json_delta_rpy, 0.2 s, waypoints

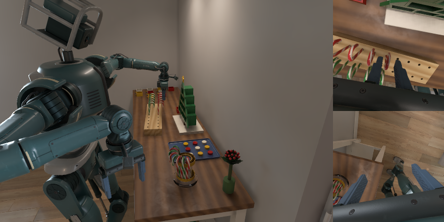R 301 -344 240, 0 0 -100, -77 -64 0, 96. L 346 559 173, -4 0 -100, 15 -99 -1, 25. Base. Camera 458 -819 679, -6 91 -40, 100 6 -3

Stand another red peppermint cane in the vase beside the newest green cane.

{"right": {"position": {"x": 0.1, "y": -0.2, "z": -0.3}, "rotation": {"roll": 0.0, "pitch": -0.1, "yaw": 0.0}}, "left": {"position": {"x": 0.7, "y": -0.7, "z": -13.0}, "rotation": {"roll": 0.0, "pitch": 0.0, "yaw": -0.5}}}
